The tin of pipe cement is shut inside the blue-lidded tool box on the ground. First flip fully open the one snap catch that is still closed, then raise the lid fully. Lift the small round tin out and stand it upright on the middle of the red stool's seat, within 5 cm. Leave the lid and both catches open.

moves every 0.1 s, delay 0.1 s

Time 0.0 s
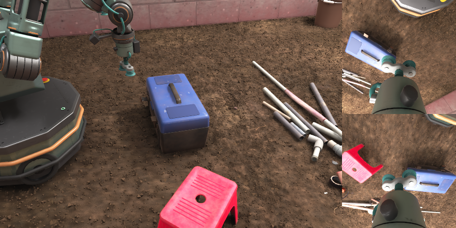C536 R463596449500600500443500582040e404512486 L426578552500600500444500583040e349512564

hold
R501506505500501499500
R503516513501503499500
R505527522501505498500
R506535529501507497500
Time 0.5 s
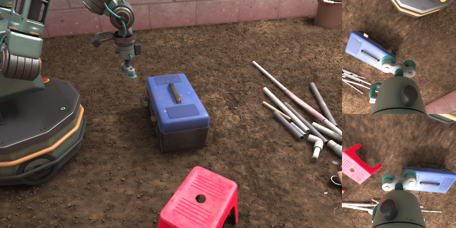C536 R465602454502600500447501585040e406514489 L426578552500600500444500583040e349512564

R507538533501508496500
R507539533502508496500
R507539533502508496500
R508539533502508496500e514515514
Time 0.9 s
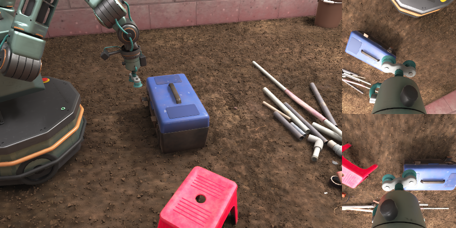C536 R468619468507600502457502590040e411521497 L426578552500600500444500583040e349512564

R507540533502508497500e515510503
R507540533502508496500e515510502
R507539533502507496500e516513504
R508538533502507496500e517516508
